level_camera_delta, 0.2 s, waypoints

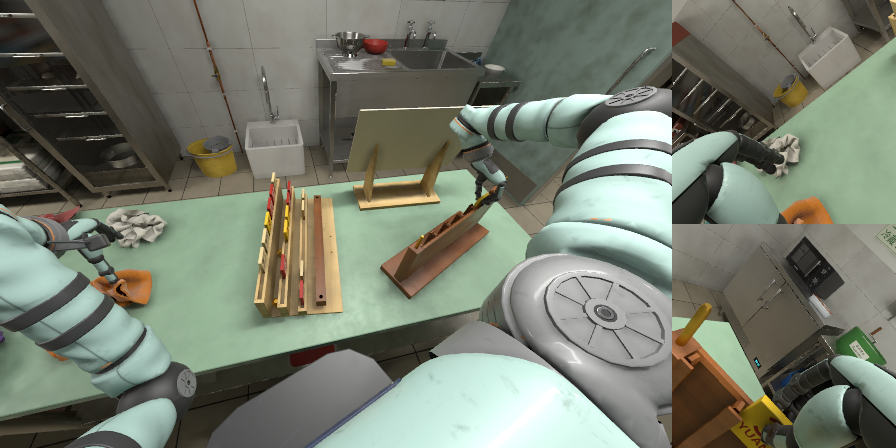R 419 414 449, 8 99 -10, 59 -13 -79, 3, tips 12 32 104, 20 48 105, 6 48 105. L -391 367 216, 0 100 0, 48 0 -88, 81, tips 13 10 103, 18 -89 104, 3 -90 105. Base. Head -29 46. Camera 605, 3 77 64, 100 -4 0

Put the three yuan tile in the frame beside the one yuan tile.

R500499502501500501497t501512496i499496499m499495498 L500500500500500500500 B500500500
